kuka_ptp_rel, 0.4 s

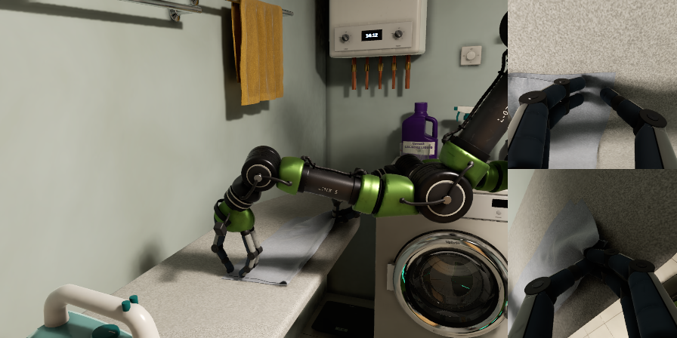R joints -33 -10 108 -12 -23 164, 538 4 909, 68 1 -74, -53 -69 -50, 0, tips 0 -6 141, 12 2 142, -12 1 147. L joints 18 25 80 12 -67 161, 656 389 901, -1 0 -100, 100 0 -1, 19, tips 0 18 146, 12 -17 147, -12 -18 147. Torso joints 658. Camera 218 1182 1318, 43 -88 -22, -90 -43 -4

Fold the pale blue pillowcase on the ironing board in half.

R: PTP_REL {A1 -0.01, A2 0.04, A3 -0.05, A4 -0.01, A5 -0.01, A6 0.01}
L: PTP_REL {A1 -0.44, A2 -0.83, A3 0.55, A4 -0.26, A5 0.34, A6 0.39}
L: GRIP(18.5)
